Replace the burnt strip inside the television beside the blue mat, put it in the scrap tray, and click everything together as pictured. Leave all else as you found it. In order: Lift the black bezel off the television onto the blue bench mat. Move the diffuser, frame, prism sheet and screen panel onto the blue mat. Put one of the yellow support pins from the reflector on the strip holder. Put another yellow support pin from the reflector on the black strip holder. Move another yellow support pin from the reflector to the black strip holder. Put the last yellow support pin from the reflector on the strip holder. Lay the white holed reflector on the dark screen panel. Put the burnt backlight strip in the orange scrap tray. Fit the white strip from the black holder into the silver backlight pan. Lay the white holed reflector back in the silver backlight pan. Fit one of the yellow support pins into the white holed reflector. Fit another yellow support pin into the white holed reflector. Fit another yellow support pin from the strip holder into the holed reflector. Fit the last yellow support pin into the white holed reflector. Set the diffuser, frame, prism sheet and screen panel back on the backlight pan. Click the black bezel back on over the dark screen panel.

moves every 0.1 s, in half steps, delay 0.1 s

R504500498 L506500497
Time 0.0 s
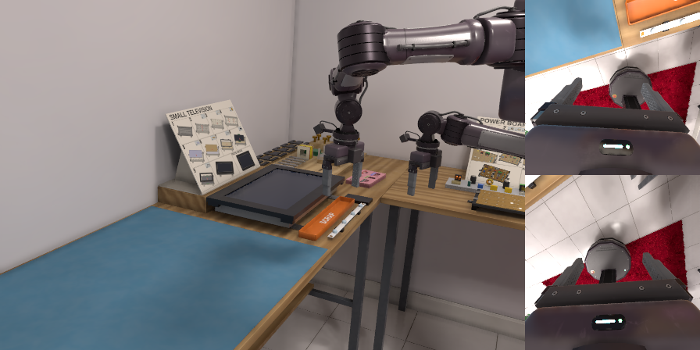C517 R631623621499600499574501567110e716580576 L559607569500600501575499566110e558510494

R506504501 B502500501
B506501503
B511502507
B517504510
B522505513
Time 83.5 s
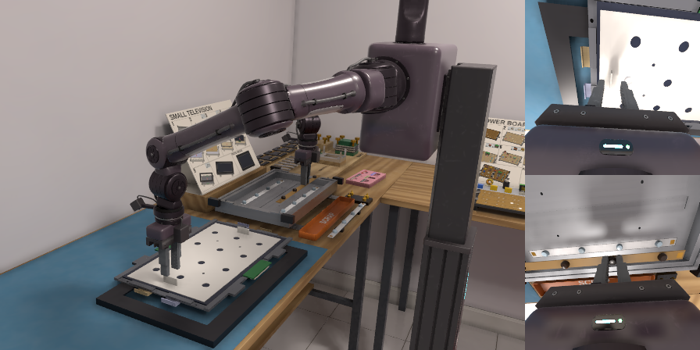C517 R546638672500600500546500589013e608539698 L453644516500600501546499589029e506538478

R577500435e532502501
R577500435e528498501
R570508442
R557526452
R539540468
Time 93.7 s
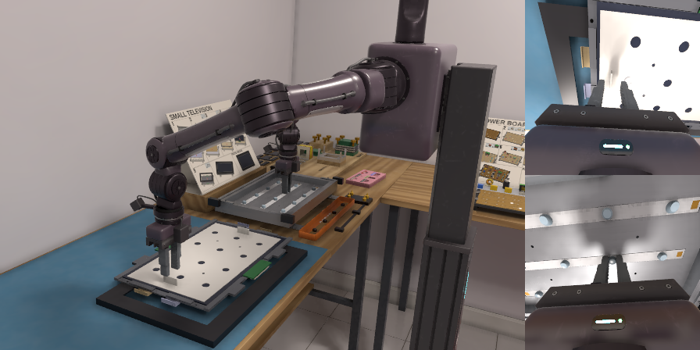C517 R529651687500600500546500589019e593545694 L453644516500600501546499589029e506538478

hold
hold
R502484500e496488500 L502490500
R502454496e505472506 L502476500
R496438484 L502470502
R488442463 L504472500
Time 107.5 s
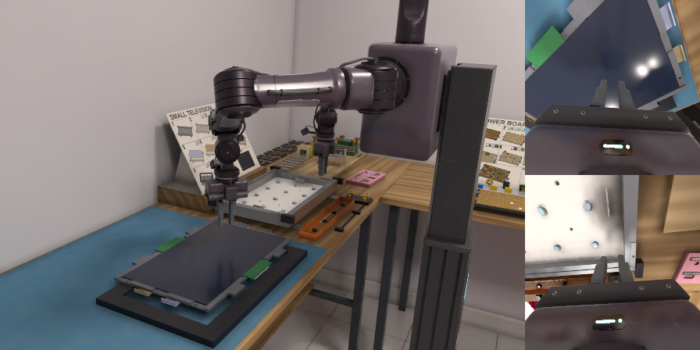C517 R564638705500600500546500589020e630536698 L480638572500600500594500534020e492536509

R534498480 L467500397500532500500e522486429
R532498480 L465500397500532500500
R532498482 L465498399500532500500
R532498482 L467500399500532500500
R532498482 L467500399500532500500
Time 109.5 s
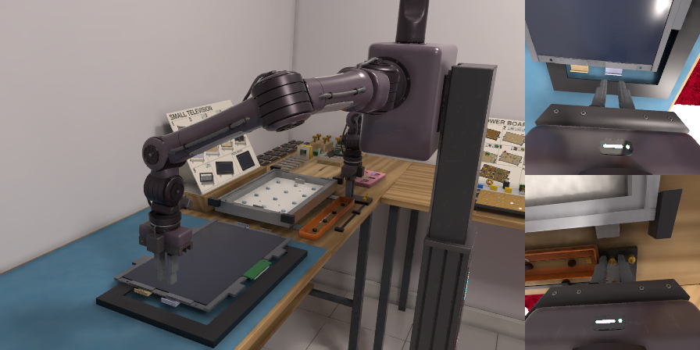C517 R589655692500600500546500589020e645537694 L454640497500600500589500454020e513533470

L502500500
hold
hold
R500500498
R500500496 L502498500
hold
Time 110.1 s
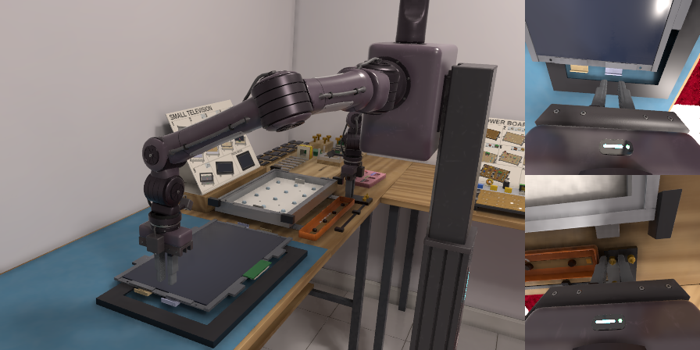C517 R588655692500600500546500589020e645537694 L454640497500600500589500454020e513533470

hold
hold
R500500500500500500480 L502500500500500500536
hold
hold
L502498500
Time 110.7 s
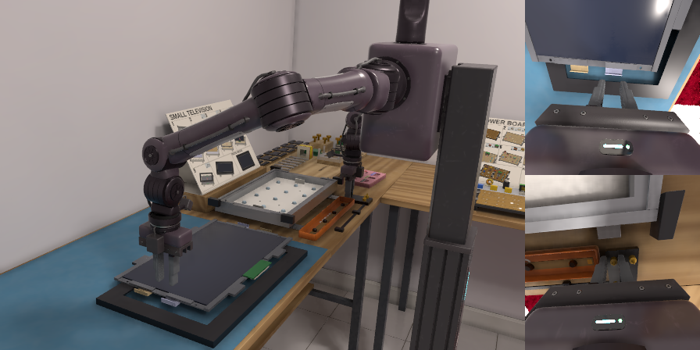C517 R588655692500600500546500589020e645537694 L454640497500600500589500454034e513533470

hold
hold
hold
hold
hold
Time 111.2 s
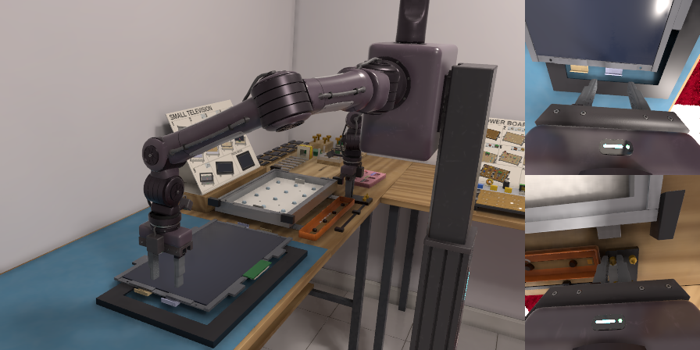C517 R588655692500600500546500589012e645537694 L454640497500600500589500454056e513533470

hold
R502486500 L502496500
R502462500 L502494500
R498438498 L502490500
R488426499 L502490498
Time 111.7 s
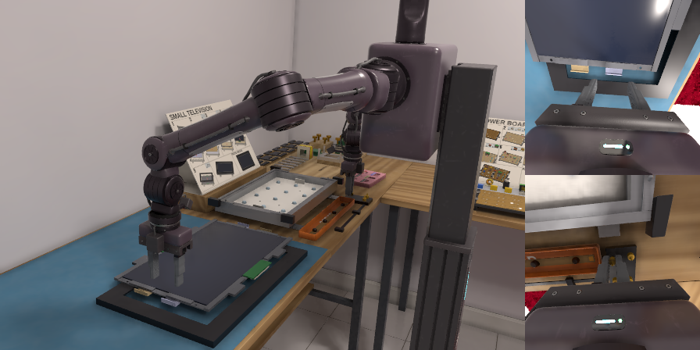C517 R588650692500600500546500589011e647536693 L454639497500600500589500454056e513533470

R466434500 L502490498
R438458501
R414480503 L500496502
R400494505e399504533
R396498501
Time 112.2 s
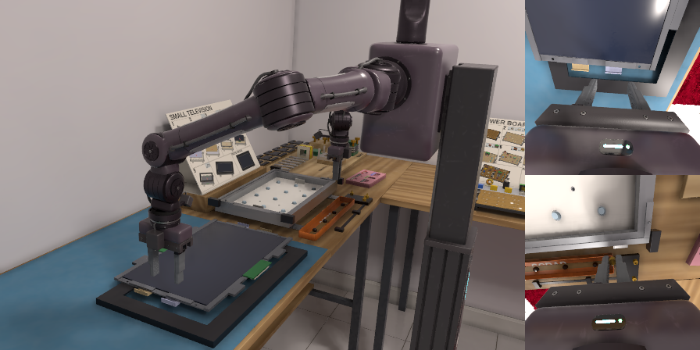C517 R572638692500600500546500589011e641536695 L454638497500600500589500454056e514533470

R396496503
R403502500 L504500498
R407510500
R430524502 L504504500
R466542502 L502508500
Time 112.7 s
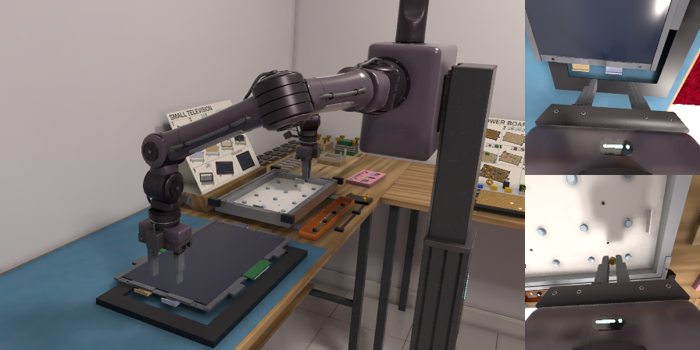C517 R545640693500600500546500589011e613538699 L454638497500600500589500454056e514533470

R492544501 L504508500
R502528502 L504504502
R504510502
R504502500
L502498500
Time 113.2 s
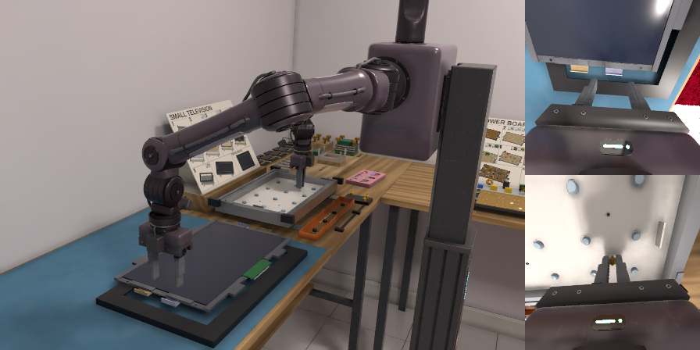C517 R542647693500600500546500589011e607542698 L454640497500600500589500454056e513534470

hold
hold
R504504500
R504510500
R504510502
R502508502
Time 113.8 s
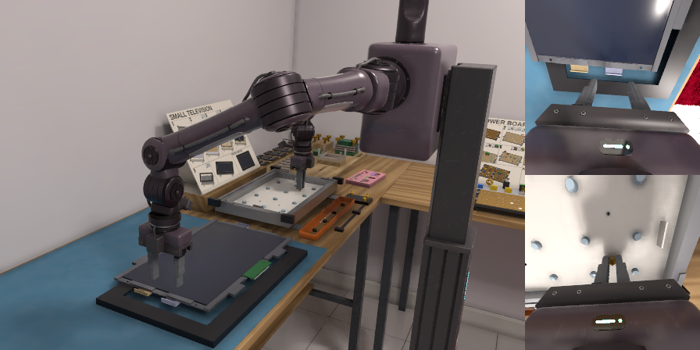C517 R542649693500600500546500589011e607542698 L454640497500600500589500454056e513534470

hold
R504506500
R504510500
R504514500
R504516500
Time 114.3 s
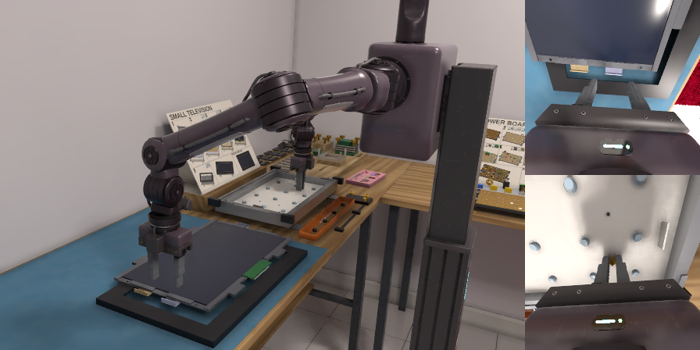C517 R542650693500600501546500589011e606543698 L454640497500600500589500454056e513533470

R504516502
hold
hold
R504504500e490496499
R504500500
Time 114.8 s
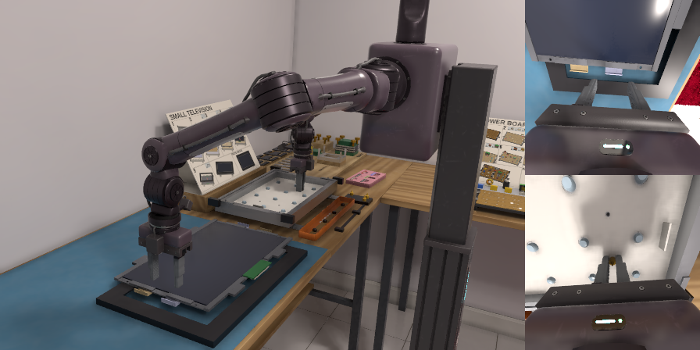C517 R542651693500600500546500589011e606543698 L454640496500600500589500454056e513534470

R504498500
hold
hold
hold
R504498500500500500510
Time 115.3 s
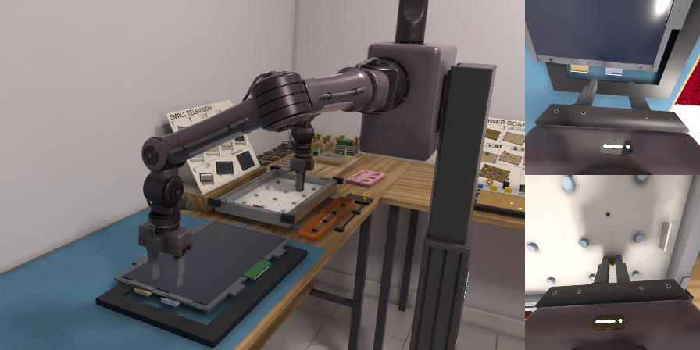C517 R542651693500600500546500589011e606542698 L454640497500600500589500454056e513534470

R504498500500500500509
hold
hold
hold
hold
R500494502
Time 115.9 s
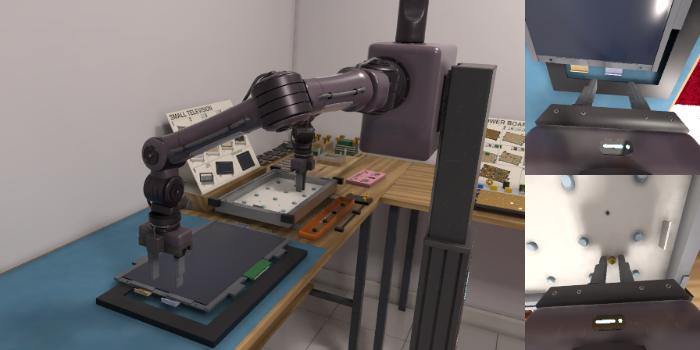C517 R542650693500600500546500589020e606542698 L454640497500600500589500454056e513533470

R502470502
R508446501
R526442503
R551452505
R574472510
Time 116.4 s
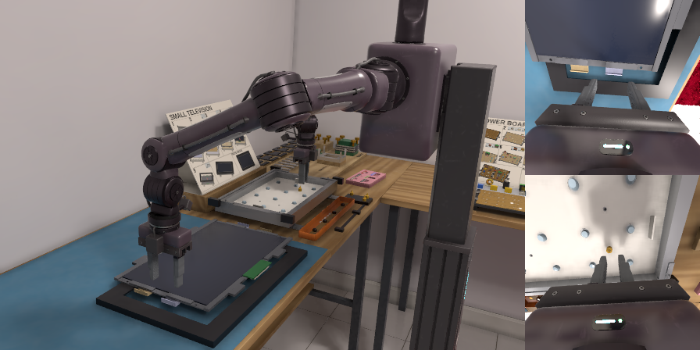C517 R546640693500600500546500589020e611539699 L454640497500600500589500454056e513533470

R592490514
R600500515
R602500513
R602500513
R600500513
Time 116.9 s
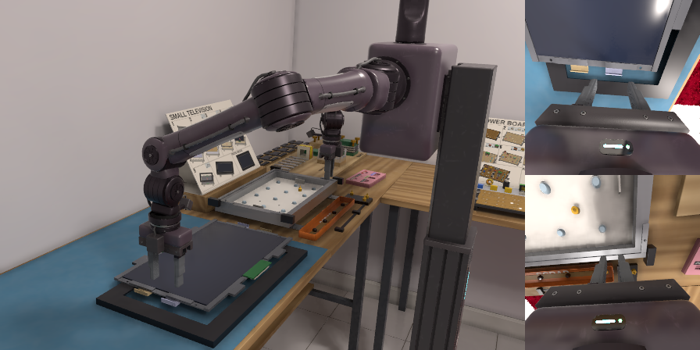C517 R571638697500600500546500589020e635536697 L454640497500600500589500454056e513533470

R594506512
R584516511
R559542508
R533564504
R512568503
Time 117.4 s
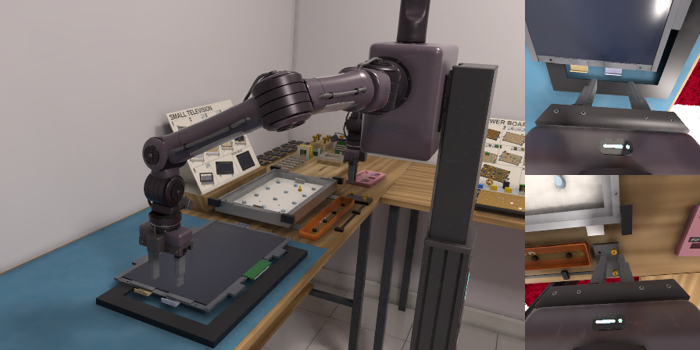C517 R592644700500600500546500589020e654534690 L454640497500600500589500454056e513533470

R504556500
R502534500
R502516500
R502504498
hold
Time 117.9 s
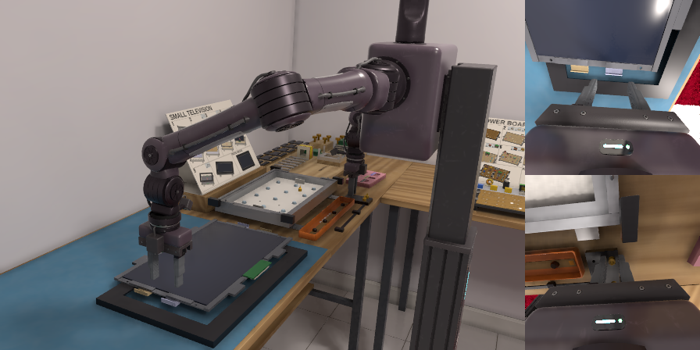C517 R592655700500600500546500589020e648536693 L454640497500600500589500454056e513533470

hold
R502500500
R502500500500500500479
hold
hold
hold
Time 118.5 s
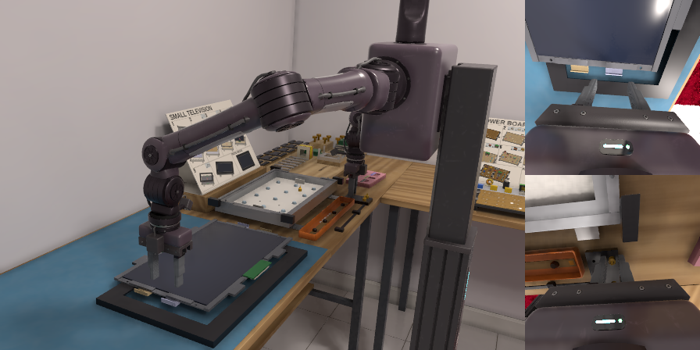C517 R593655700500600500546500589020e648536693 L454640497500600500589500454056e513533470

hold
hold
R502496500
R502476500
R500450500
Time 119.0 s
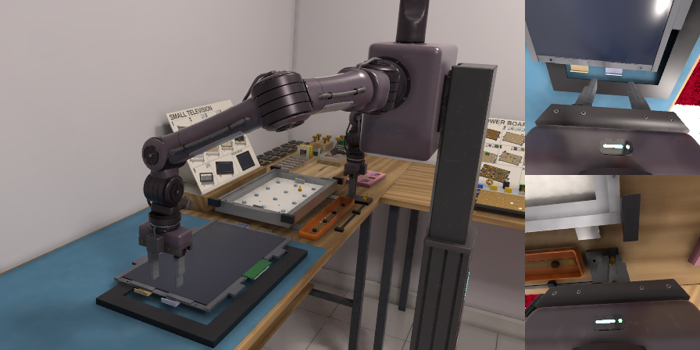C517 R593655700500600500546500589011e648536693 L454640497500600500589500454056e513533470

R492432501
R480428500
R454446499
R428468500
R408486504
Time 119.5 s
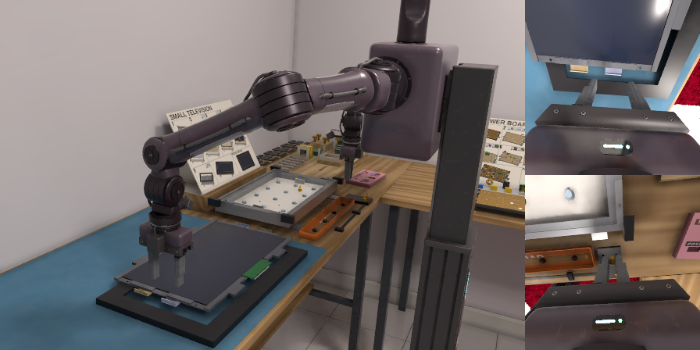C517 R585639700500600500546500589011e652534691 L454640497500600500589500454056e513533470

R400496503e403508535
R398500501e394504528
R398498503e393504520
R400498501e395506511
R398496501e396506503
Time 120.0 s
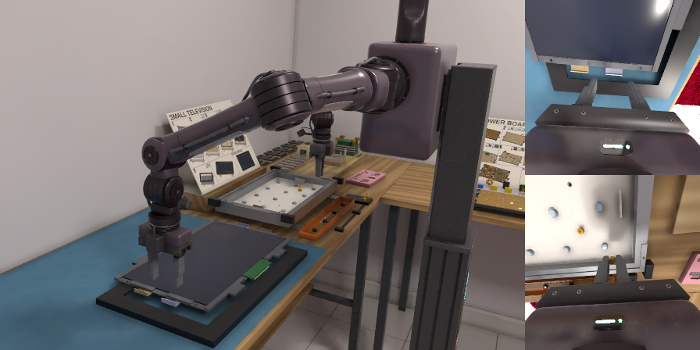C517 R557638701500600500546500589011e626536699 L454640497500600500589500454056e513533470

R398498503e395508495
R400500503e396506487
R408510502
R422518500
R454534501
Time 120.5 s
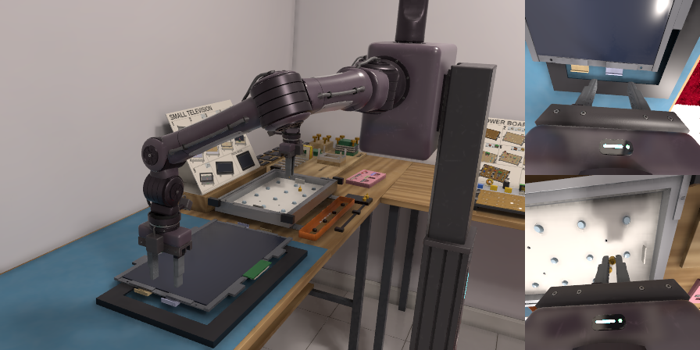C517 R530639701501600500546500589011e599538697 L454640497500600500589500454056e513533470

R484544502
R502534502
R504516502
R504506500
hold
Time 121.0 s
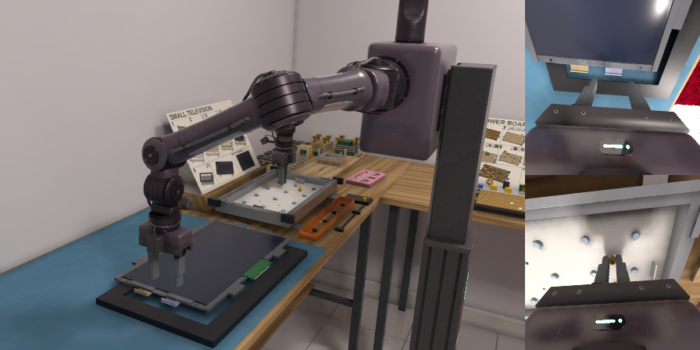C517 R526647701500600500546500589011e591543694 L454640497500600500589500454056e513533470

hold
hold
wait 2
R504498502
R504498502
hold
